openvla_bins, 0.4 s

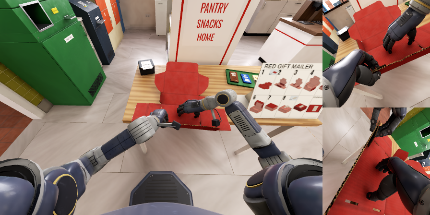R 155 48 631, 2 44 90, -98 -15 10, 77, tips 14 0 124, 20 93 125, 4 93 125, -13 94 122, -27 93 108. L 24 83 554, 29 53 79, -9 84 -53, 5, tips 15 -39 122, 21 -60 124, 4 -59 123, -12 -58 122, -27 -59 109. Base. Head 0 52. Camera 1344, 0 -62 -79

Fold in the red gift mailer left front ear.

128 128 128 128 128 128 202 128 128 128 128 128 128 128 128 128 128 128 128 128 128 128 125 124 128 128 128 128 20 127 135 131 129 122 129 128 125 128 128 125 128 128 126 128 128 128 128 128 128
